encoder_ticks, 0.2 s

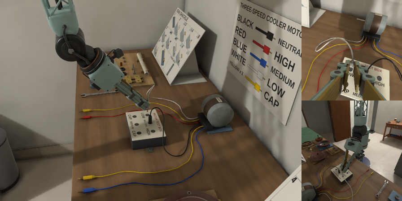R joints -42 43 127 40 -33 -10, 690 439 108, 64 11 -76, 17 -99 0, 11. Torso joints 155. Camera 541 -390 651, 18 82 -54, 98 -21 1
1569,2543,3495,2503,1677,1939,11,155

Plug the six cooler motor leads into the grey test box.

1568,2553,3497,2487,1663,1951,0,154
